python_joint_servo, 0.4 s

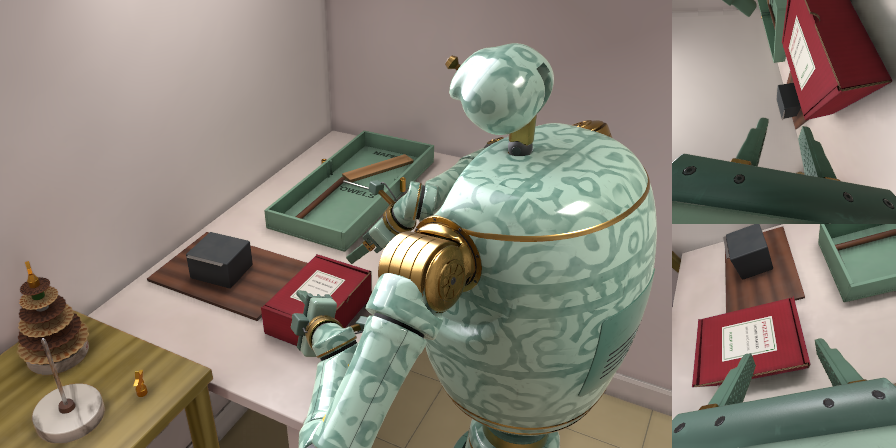R joints 65 30 -87 126 55 -108 -66, 444 -51 164, 65 14 -74, 22 -97 1, 77. L joints -5 51 -36 132 -26 -36 149, 410 173 152, 89 -39 -24, -7 40 -91, 40. Torso joints 368. Base. Camera -433 893 1048, 60 -59 -54, -72 -69 -4
right.servo_j([1.139, 0.516, -1.512, 2.197, 0.954, -1.877, -1.156])
right.gripper.move(0.077)
left.servo_j([-0.095, 0.883, -0.625, 2.304, -0.448, -0.633, 2.594])
left.gripper.move(0.040)
torso.move(0.368)
base.move(0.000, 0.000, 0.000)

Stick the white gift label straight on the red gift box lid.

right.servo_j([1.137, 0.519, -1.514, 2.197, 0.949, -1.874, -1.157])
